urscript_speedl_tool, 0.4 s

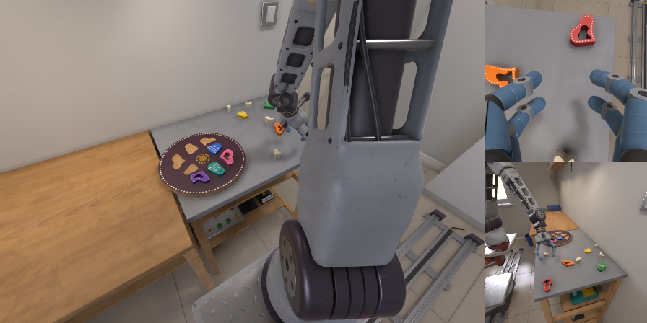R 224 433 594, 44 82 36, 64 0 -77, 56, tips 18 -36 147, 18 36 146, -18 36 147, -18 -35 147. Camera 517, 0 72 70, 100 0 0

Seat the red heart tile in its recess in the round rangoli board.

speedl(in_tool([0.180, 0.054, 0.137, -0.01, -0.01, 0.01]), a=5)
rq_move(142)
set_thumb([0.000, 0.000, 0.000])
set_index([0.000, 0.000, 0.000])
set_middle([0.000, 0.000, 0.000])
set_ring([0.000, 0.000, 0.000])
